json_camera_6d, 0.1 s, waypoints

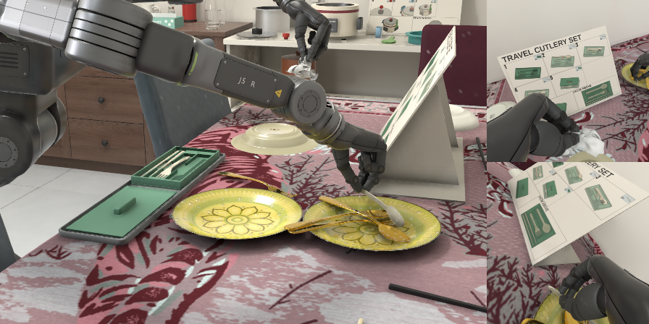R 202 39 1120, 19 89 40, 87 -35 36, 0, tips 15 42 124, 23 54 125, 6 54 124, -10 42 60, -21 40 54. L 147 -234 1451, -13 99 -10, -95 -9 31, 0, tips 19 -40 125, 26 -51 126, 6 -43 123, -10 -43 56, -22 -42 51. Base. Camera 1197, -1 -95 -32
{"right": {"position": [0.202, 0.039, 1.120], "rotation": [-0.459, -0.283, 0.842, 0.868, -0.346, 0.357], "gripper": 0.000, "thumb": [0.015, 0.042, 0.124], "index": [0.023, 0.054, 0.125], "middle": [0.006, 0.054, 0.124], "ring": [-0.010, 0.042, 0.060], "little": [-0.021, 0.040, 0.054]}, "left": {"position": [0.147, -0.234, 1.451], "rotation": [-0.300, -0.131, -0.945, -0.945, -0.095, 0.313], "gripper": 0.000, "thumb": [0.019, -0.040, 0.125], "index": [0.026, -0.051, 0.126], "middle": [0.006, -0.043, 0.123], "ring": [-0.010, -0.043, 0.056], "little": [-0.022, -0.042, 0.051]}, "base": [0.000, 0.000, 0.000]}

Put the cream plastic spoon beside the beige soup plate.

{"right": {"position": [0.197, -0.003, 1.117], "rotation": [-0.459, -0.283, 0.842, 0.868, -0.346, 0.357], "gripper": 0.000, "thumb": [0.016, 0.055, 0.118], "index": [0.022, 0.047, 0.122], "middle": [0.006, 0.049, 0.122], "ring": [-0.010, 0.043, 0.057], "little": [-0.021, 0.041, 0.053]}, "left": {"position": [0.147, -0.234, 1.452], "rotation": [-0.299, -0.124, -0.946, -0.945, -0.100, 0.311], "gripper": 0.000, "thumb": [0.016, -0.051, 0.121], "index": [0.022, -0.043, 0.123], "middle": [0.006, -0.043, 0.123], "ring": [-0.010, -0.043, 0.056], "little": [-0.021, -0.041, 0.051]}, "base": [0.000, 0.000, 0.000]}
